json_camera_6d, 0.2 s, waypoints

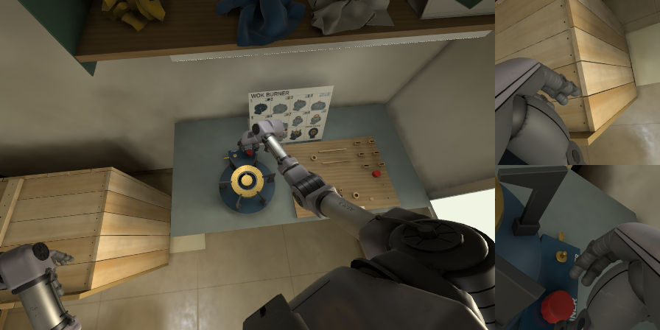R 10 -82 945, 4 37 93, -99 -12 9, 49, tips 15 15 124, 23 79 125, 5 79 125, -11 40 66, -27 38 59. L -577 346 564, 10 83 55, 56 41 -72, 96, tips 15 12 123, 26 -105 124, 5 -106 125, -16 -106 122, -40 -102 103. Base. Camera 943, 0 -36 -93
{"right": {"position": [0.010, -0.082, 0.945], "rotation": [-0.146, 0.922, -0.358, -0.988, -0.120, 0.094], "gripper": 0.049, "thumb": [0.015, 0.015, 0.124], "index": [0.023, 0.079, 0.125], "middle": [0.005, 0.079, 0.125], "ring": [-0.011, 0.040, 0.066], "little": [-0.027, 0.038, 0.059]}, "left": {"position": [-0.577, 0.346, 0.564], "rotation": [0.824, -0.381, 0.419, 0.557, 0.413, -0.720], "gripper": 0.096, "thumb": [0.015, 0.012, 0.123], "index": [0.026, -0.105, 0.124], "middle": [0.005, -0.106, 0.125], "ring": [-0.016, -0.106, 0.122], "little": [-0.040, -0.102, 0.103]}, "base": [0.000, 0.000, 0.000]}

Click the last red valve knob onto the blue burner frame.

{"right": {"position": [0.010, -0.102, 0.894], "rotation": [-0.146, 0.920, -0.363, -0.988, -0.120, 0.095], "gripper": 0.049, "thumb": [0.015, 0.015, 0.124], "index": [0.023, 0.079, 0.125], "middle": [0.005, 0.079, 0.125], "ring": [-0.012, 0.040, 0.065], "little": [-0.027, 0.038, 0.059]}, "left": {"position": [-0.577, 0.346, 0.564], "rotation": [0.824, -0.381, 0.419, 0.557, 0.413, -0.720], "gripper": 0.096, "thumb": [0.015, 0.012, 0.123], "index": [0.026, -0.105, 0.124], "middle": [0.005, -0.106, 0.125], "ring": [-0.016, -0.106, 0.122], "little": [-0.040, -0.102, 0.103]}, "base": [0.000, 0.000, 0.000]}
